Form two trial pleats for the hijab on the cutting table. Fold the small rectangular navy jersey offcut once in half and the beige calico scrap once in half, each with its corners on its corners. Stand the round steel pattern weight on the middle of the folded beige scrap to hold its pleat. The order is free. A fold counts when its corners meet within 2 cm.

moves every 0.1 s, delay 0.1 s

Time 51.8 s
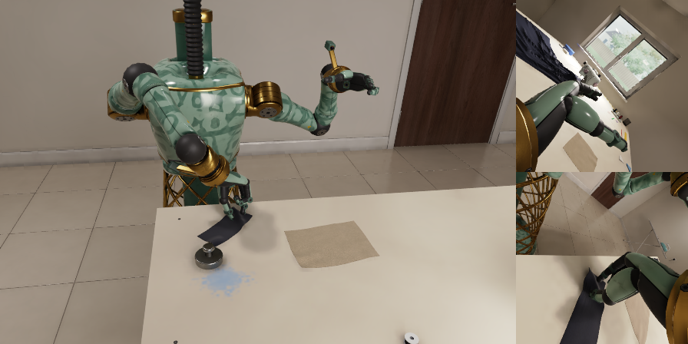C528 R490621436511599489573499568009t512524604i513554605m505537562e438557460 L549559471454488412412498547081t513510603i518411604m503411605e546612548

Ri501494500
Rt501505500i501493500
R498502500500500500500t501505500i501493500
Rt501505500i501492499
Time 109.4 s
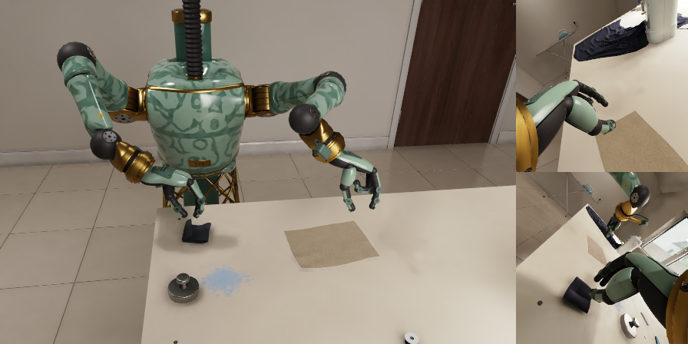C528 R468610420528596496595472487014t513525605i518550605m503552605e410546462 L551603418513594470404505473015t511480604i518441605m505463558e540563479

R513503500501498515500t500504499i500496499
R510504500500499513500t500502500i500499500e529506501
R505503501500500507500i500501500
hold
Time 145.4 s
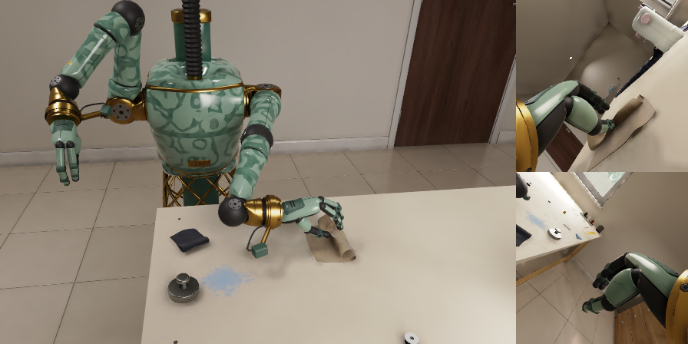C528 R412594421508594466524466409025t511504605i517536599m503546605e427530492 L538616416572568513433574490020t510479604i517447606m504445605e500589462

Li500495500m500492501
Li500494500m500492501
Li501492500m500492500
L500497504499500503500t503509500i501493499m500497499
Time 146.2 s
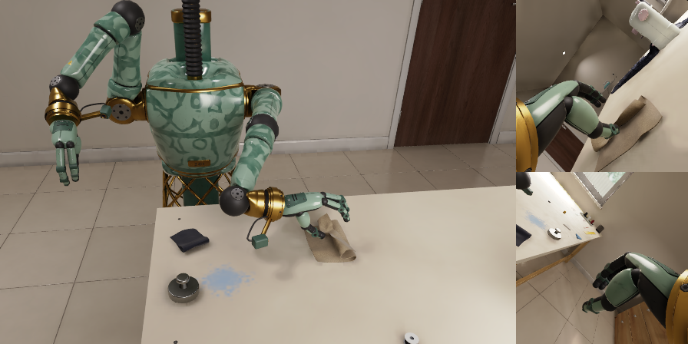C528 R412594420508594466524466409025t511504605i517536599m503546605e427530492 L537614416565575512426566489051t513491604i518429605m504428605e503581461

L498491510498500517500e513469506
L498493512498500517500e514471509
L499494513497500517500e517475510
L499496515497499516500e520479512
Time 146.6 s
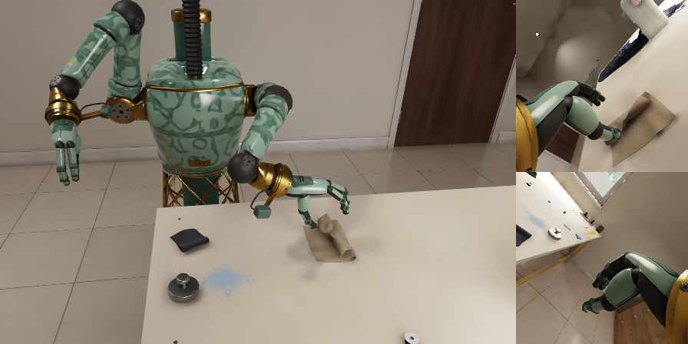C528 R412594421508594467524466409025t511504605i517536599m503546605e427530492 L535610419543590509411544487057t513495604i518427606m504426605e510566465

L499498517498499516500
L499501517498500517500
L499503517497500517500
L499504516498500515500
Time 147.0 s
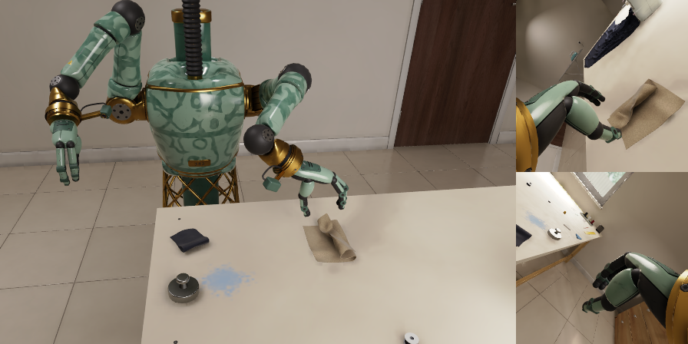C528 R412594421508594467524466409025t511504605i517536599m503546605e426530492 L534610426515599504402516486057t513496604i518426606m504426605e524555473

L499505514498500512500
L499504509499500508500
hold
L499500502
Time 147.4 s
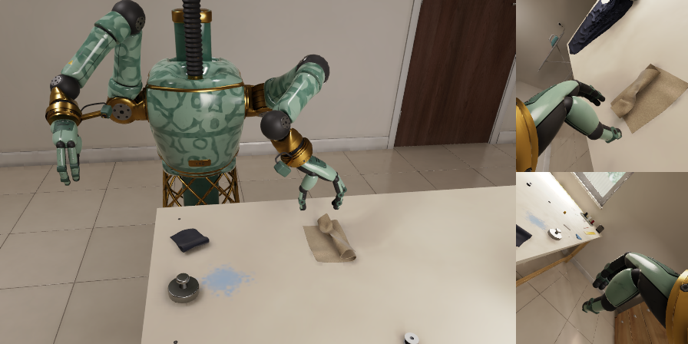C528 R413594421508594466524466409025t511504605i517536599m503546605e426530492 L533612430500600502401500485057t513496604i518426606m504426605e530554477

hold
hold
hold
hold
L500499500
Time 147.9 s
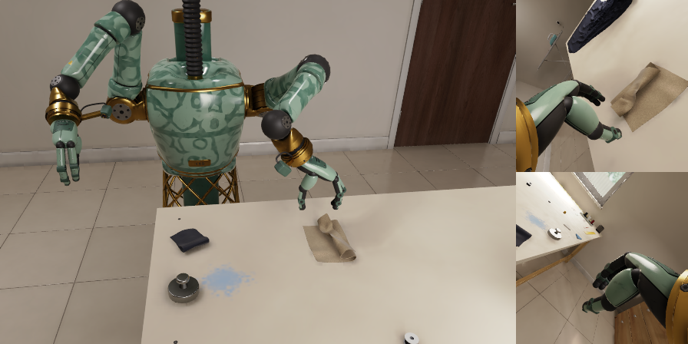C528 R412594421508594466524466409025t511504605i517536599m503546605e427530492 L533612431500600502401500485057t513496604i518426606m504426605e530554477

hold
hold
hold
L501507498
L502513496
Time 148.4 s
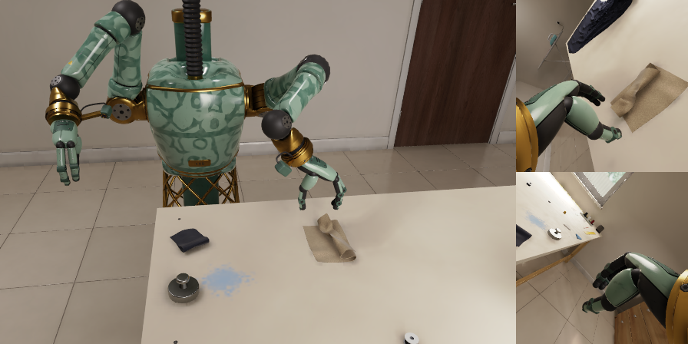C528 R412594421508594466524466409025t511504605i517536599m503546605e427530492 L533612430500600502401500485057t513496604i518426606m504426605e530555476

L501513495
L499511494
L496507495
L493503497
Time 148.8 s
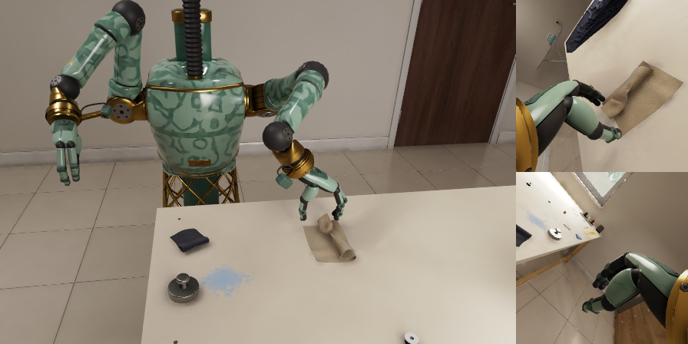C528 R412594420508594467524466409025t511504605i517536599m503546605e427530492 L533617427500600502401500485057t513496604i518426606m504426605e528558473

L490500496
L489499496
L488499495
L489498494
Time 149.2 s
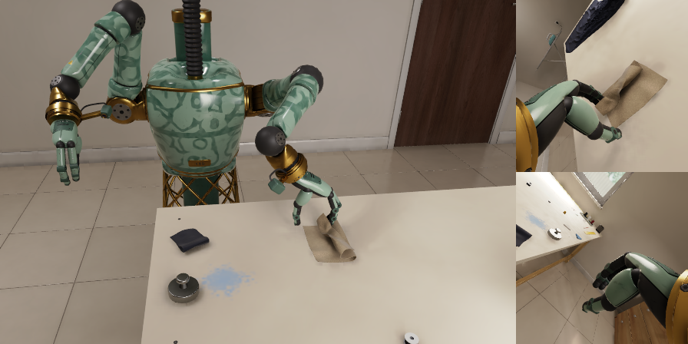C528 R412594421508594466524466409025t511504605i517536599m503546605e427530492 L529618425500600502401500485057t513496604i518426606m504426605e524559471

L490497493
L490497494
hold
L498500500
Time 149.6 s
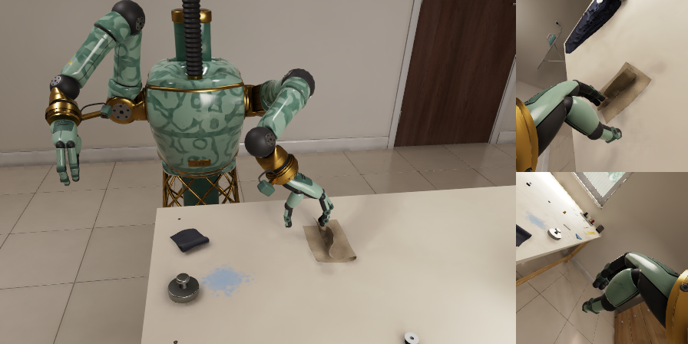C528 R412594421508594467524466409025t511504605i517536599m503546605e427530492 L524617422500600502401500485057t513496604i518426606m504426605e520560469

hold
hold
L497500499
L493500496
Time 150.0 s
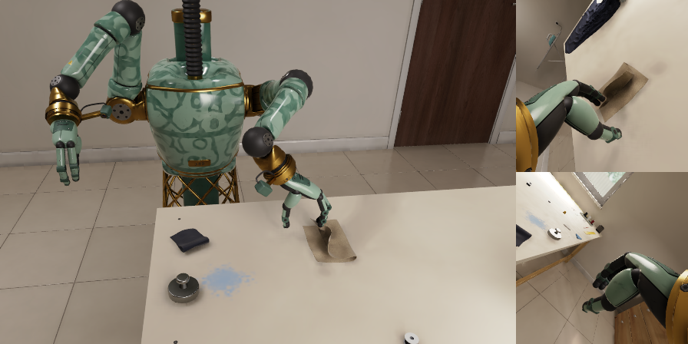C528 R412594421508594466524466409025t511504605i517536599m503546605e427530492 L524617421500600502401500485057t513496604i518426606m504426605e520560469

L492500493
L492500492
L492501492
L493501493
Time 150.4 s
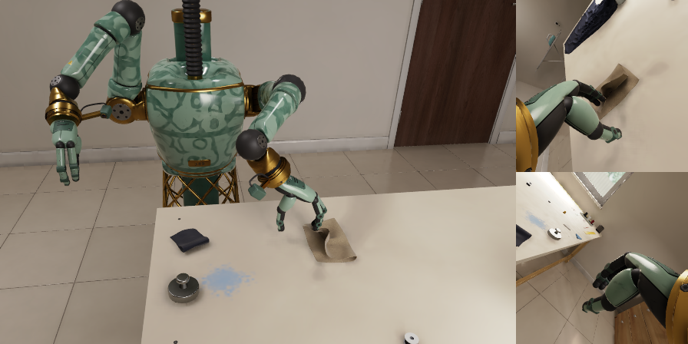C528 R412594421508594466524466409025t511504605i517536599m503546605e427530492 L520617417500600502401500485057t513496604i518426606m504426605e514564466

L496500497
hold
hold
hold
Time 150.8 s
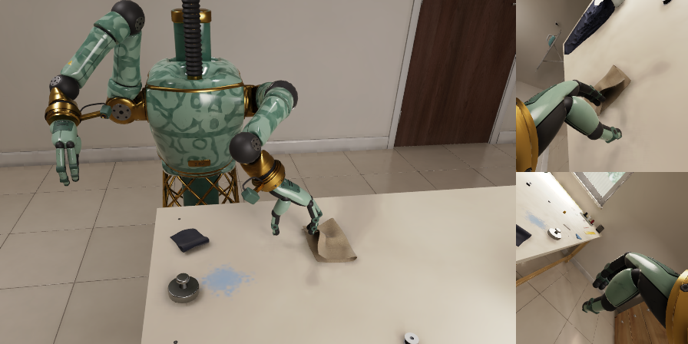C528 R412594421508594466524466409025t511504605i517536599m503546605e427530492 L519617416500600502401500485057t513496604i518426606m504426605e512565465

hold
hold
L501501502
hold
hold
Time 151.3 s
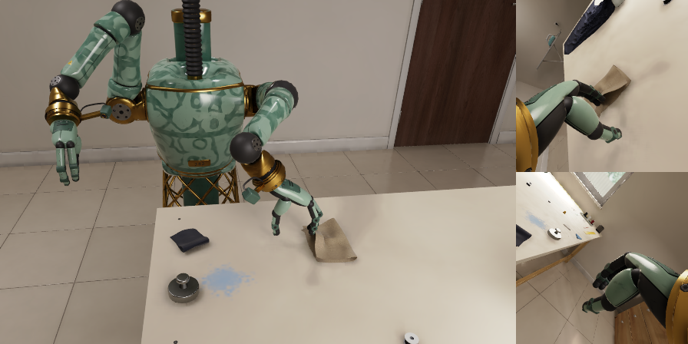C528 R412594421508594466524466409025t511504605i517536599m503546605e427530492 L519617416500600502401500485057t513496604i518426606m504426605e512565465

hold
L496500503t500505500i500494500m500495500
L492499504
L489497503
L487495501m500498500
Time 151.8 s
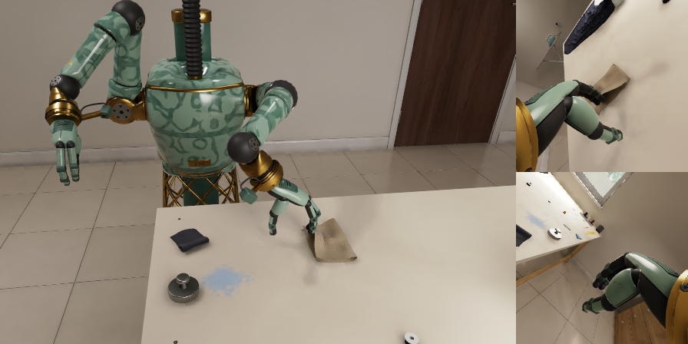C528 R412594421508594466524466409025t511504605i517536599m503546605e427530492 L517617416500600502401500485065t513499604i518421606m503422605e511565465

L487492498499501501500
L488489497498504501500
L489487497497507501500
L490486496496510502500
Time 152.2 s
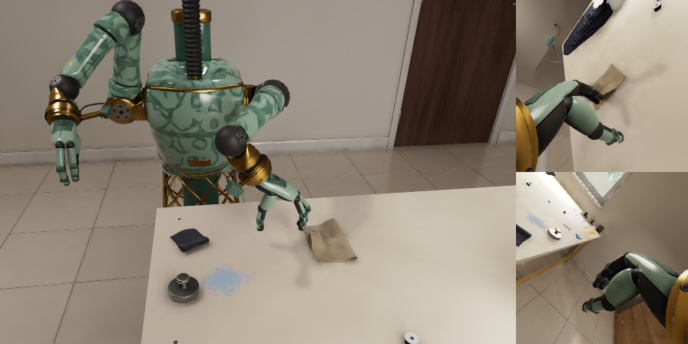C528 R412594420508594467524466409025t511504605i517536599m503546605e427530492 L512613415499600501401499488067t513500604i518421606m503421605e507565465

L492487497496511502500
L494490498496509502500
L497494499497505501500
hold
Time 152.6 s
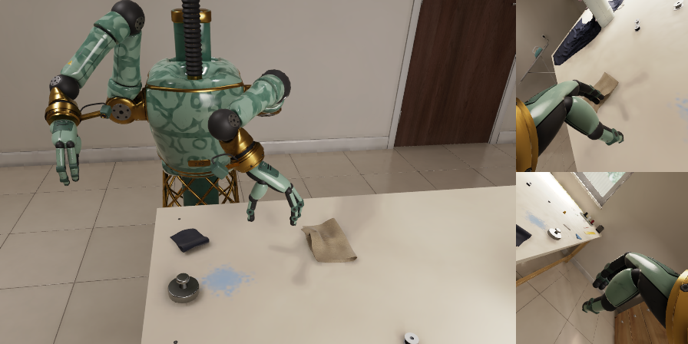C528 R412594421508594466524466409025t511504605i517536599m503546605e427530492 L507608412496600495400496503067t513500604i518421606m503421605e508560467

hold
hold
L495500497498505501500
L488500491496511502500
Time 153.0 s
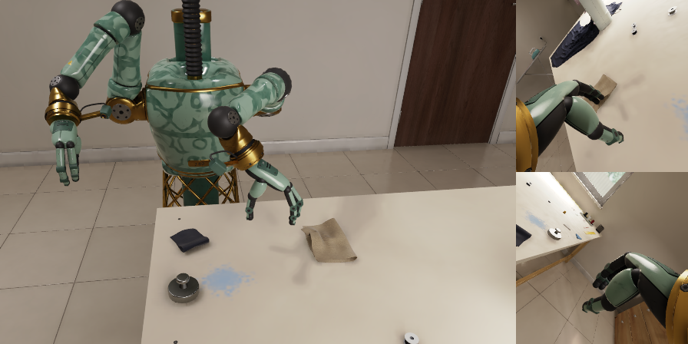C528 R412594420508594467524466409025t511504605i517536599m503546605e427530492 L506607411495600493400496508067t513500604i518421606m503421605e508559467

L482499486494516503500
L478499482492520504500
L474500479490523504500
L472501476489526504500
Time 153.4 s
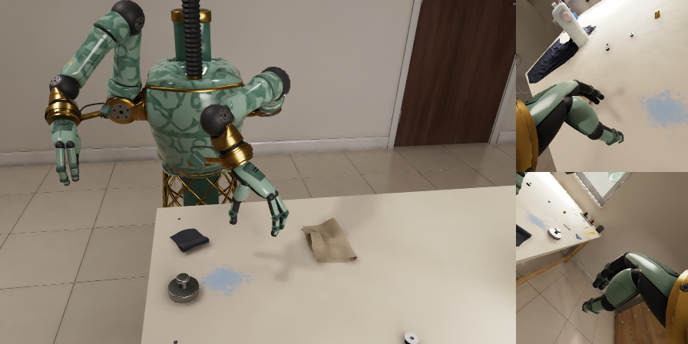C528 R412594421508594466524466409025t511504605i517536599m503546605e427530492 L496607402487598485407494537067t513500604i518421606m503421605e508559467

L471502475489527505500
L471503475489527505500
L471505474489527505500
L472506474489526505500
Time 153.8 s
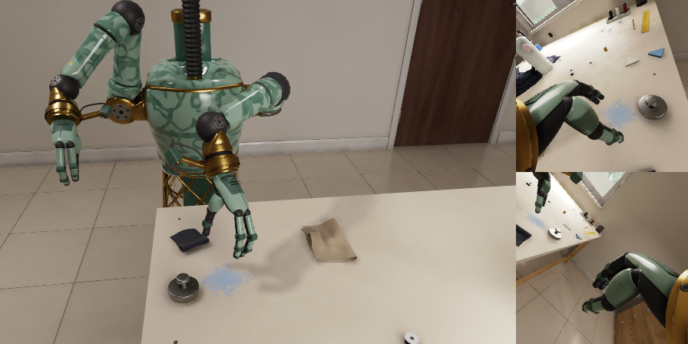C528 R412594421508594466524466409025t511504605i517536599m503546605e427530492 L482608390473594478431497572067t513500604i518421606m503421605e508563465

L475506477490523505500
L479506482491520504500
L485505487493515503500
L491503492496509502500
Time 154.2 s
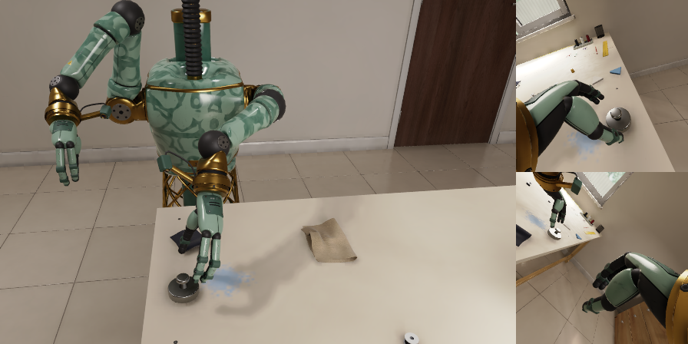C528 R412594420508594467524466409025t511504605i517536599m503546605e427530492 L472611381461589477456504590067t513500604i518421606m503421605e505572463

L496502498498504501500
L500501501
hold
hold
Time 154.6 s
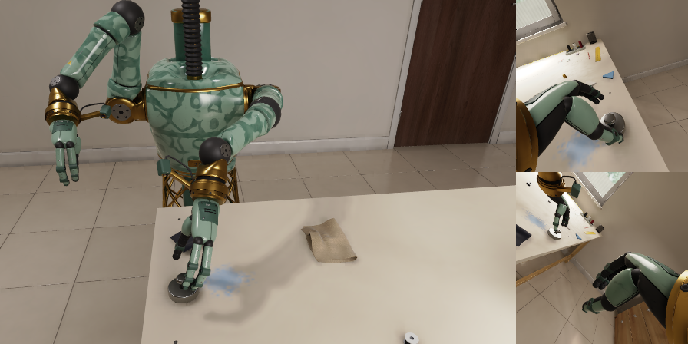C528 R412594421508594466524466409025t511504605i517536599m503546605e427530492 L471611379459588477459505591067t513500604i518421606m503421605e503574462

hold
hold
L501500504
hold
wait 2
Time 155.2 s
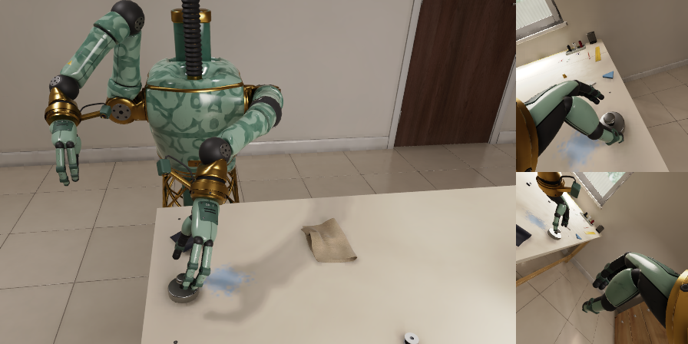C528 R412594421508594466524466409025t511504605i517536599m503546605e427530492 L471611380459588477459505591067t513500604i518421606m503421605e504573462

L501509503t500494500i500504500m500505500
L500517503
L500519502t500494500i500504500m500505500
L501517503t500495500i500504500m500505500
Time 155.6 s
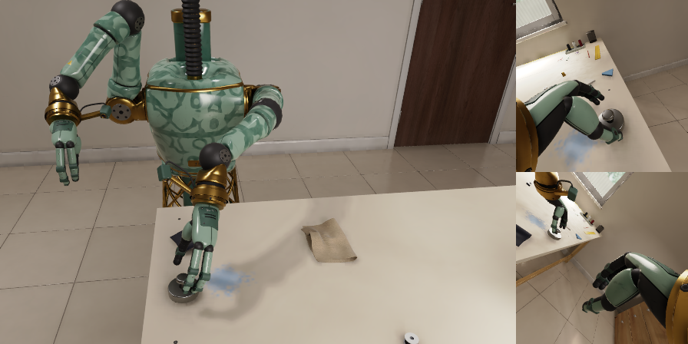C528 R412594421508594466524466409025t511504605i517536599m503546605e427530492 L471615380459588477459505591060t513497604i518424606m504424605e504575462

L501511503t500495500i500504500m500505500
L501505503t500495500i500504500m500505500
L501501503t500495500i500504500m500505500
Lt500495500i500504500m500505500
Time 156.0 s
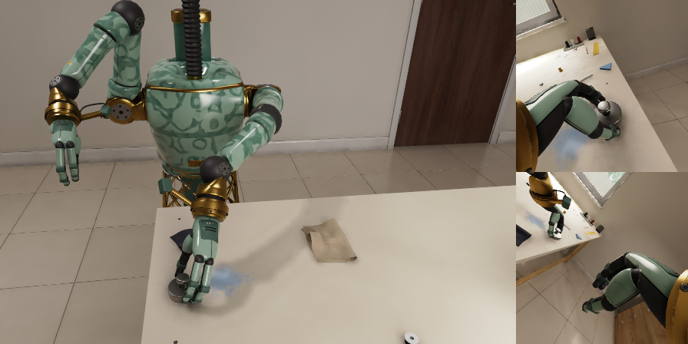C528 R412594420508594467524466409025t511504605i517536599m503546605e427530492 L471620379459588477459505591049t513491604i517428606m504430605e504577462

Lt500501500i500504500m500499500
L500500503t500495500i500503500m500502500
Lt501485498i500508499m500505499
Lt502476495i500513498m500509498
Lt502475495i500515498
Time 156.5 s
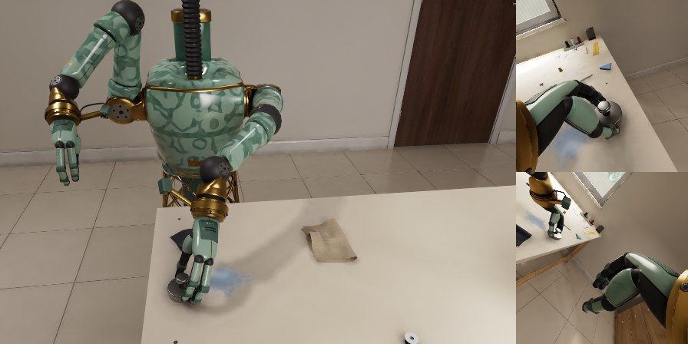C528 R412594421508594466524466409025t511504605i517536599m503546605e427530492 L470620380459588477459505591045t513488604i518431605m503431605e504577462

Lt502474494i499516497m500510498
hold
Lm500510498
hold
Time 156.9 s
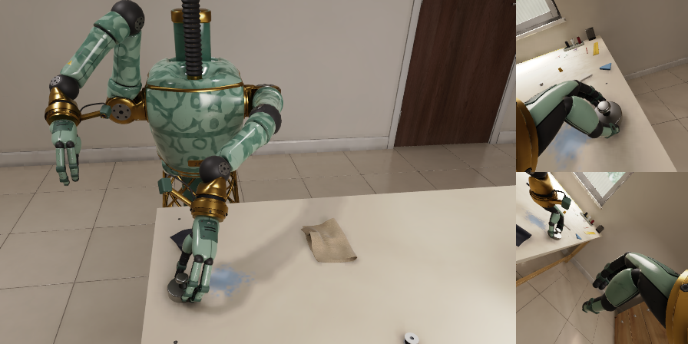C528 R412594421508594466524466409025t511504605i517536599m503546605e427530492 L470620380459588477459505591044t513488604i517432605m503432605e504577462

L501498503
L501494503
L503489503
L505486504t501476494i500511498m501512497
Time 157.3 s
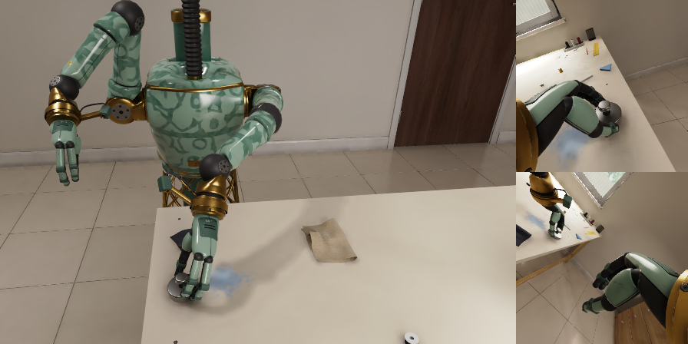C528 R412594420508594467524466409025t511504605i517536599m503546605e427530492 L471618380459588477459505591041t513487604i517435605m502431605e504576462

L508483508
L511482510
L509488507
hold
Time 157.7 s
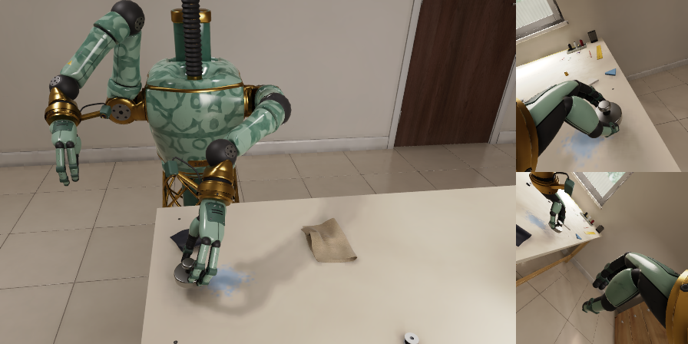C528 R412594421508594466524465409025t511504605i517536599m503546605e427530492 L474612382459588477459505591041t513487604i518435605m503431605e509571463

hold
hold
hold
Lt500476494
L504499505
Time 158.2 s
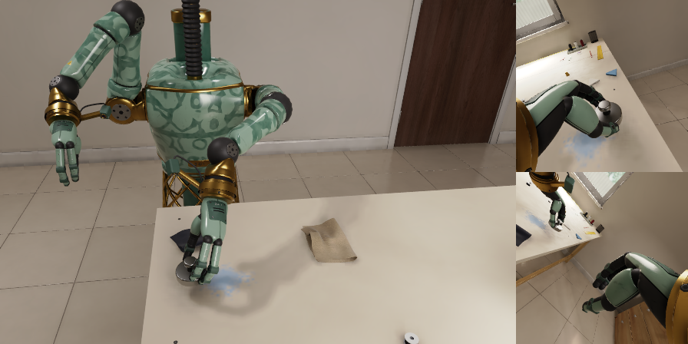C528 R412594420508594467524466409025t511504605i517536599m503546605e427530492 L474612381459588477459505591041t513487604i518435605m503431605e509571463

L510499508
L518498512500499500500
L525498516500498500500
L531498519500498500500
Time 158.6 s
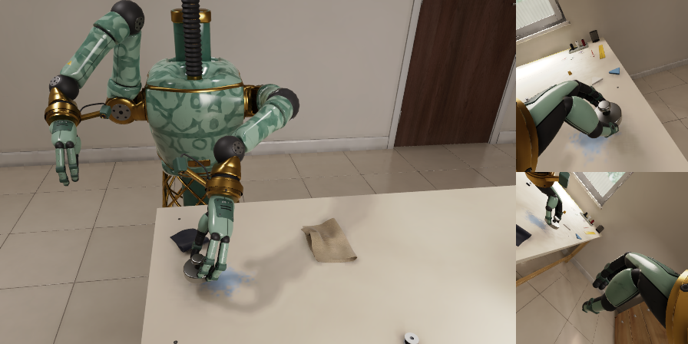C528 R412594420508594467524466409025t511504605i517536599m503546605e427530492 L478612384459588477459505591041t513487604i518435605m503431605e515568464

L536499522500497500500
L538500524500497500500
L539499524500497500500
L539499523500497500500
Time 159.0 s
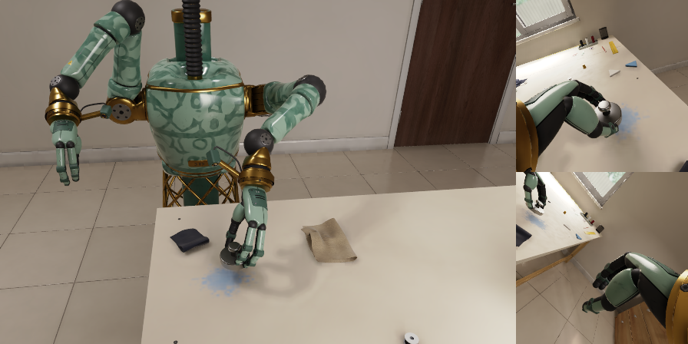C528 R412594421508594466524466409025t511504605i517536599m503546605e426530492 L496611394460588474455505589041t512487604i518435605m503431605e533562474

L538500523500497500500
L539500523500497499500
L539500523501497499500
L538501523
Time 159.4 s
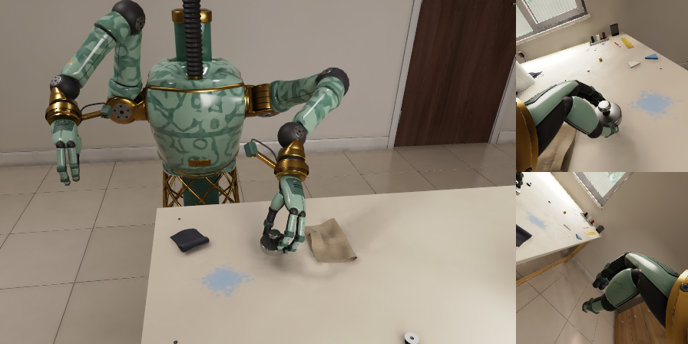C528 R412594421508594467524466409025t511504605i517536599m503546605e426530492 L511611402461588472451506587041t512487604i518435605m503431605e543562483

L538501522500497499500
L536501521500497499500
L531500518501498500500
L523500514500498500500
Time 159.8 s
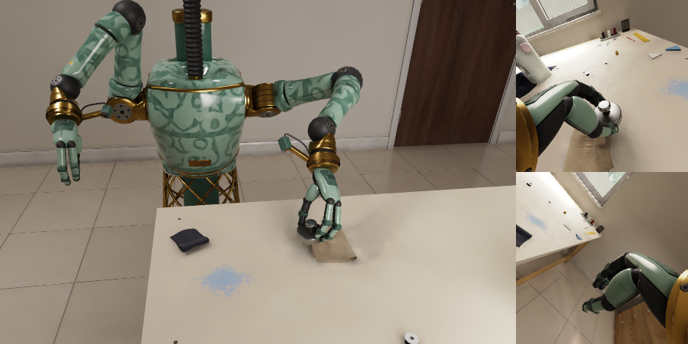C528 R413594421508594466524466409025t511504605i517536599m503546605e426530492 L528612412462588471448506585041t512487604i518435605m503431605e553564495

L517500511500498499500
L510500507
L503499503
hold
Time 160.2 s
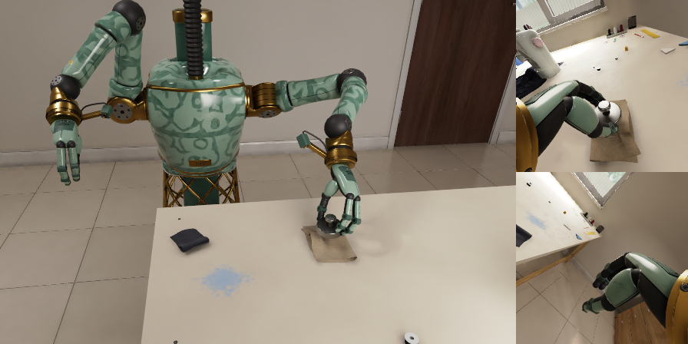C528 R413594421508594466524466409025t511504605i517536599m503546605e426530492 L537613416463588471446505584041t512487604i518435605m503431605e557567502

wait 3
L498498501
L497498500
hold
hold
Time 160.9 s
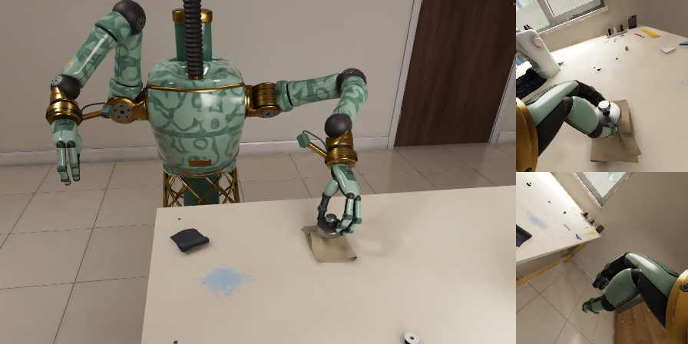C528 R413594421508594466524466409025t511504605i517536599m503546605e426530492 L536612416463588471446505584041t512487604i518435605m503431605e557567501

L499500501
L499504502
L499507502i499511499m502513497
L499509502
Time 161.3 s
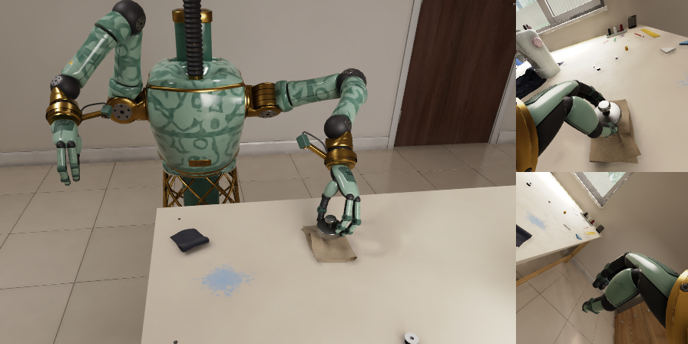C528 R413594421508594466524466409025t511504605i517536599m503546605e426530492 L536614416463588471446505584041t512487604i518435605m503431605e557567501

L499509502
L499508502
L499505501
L499503501
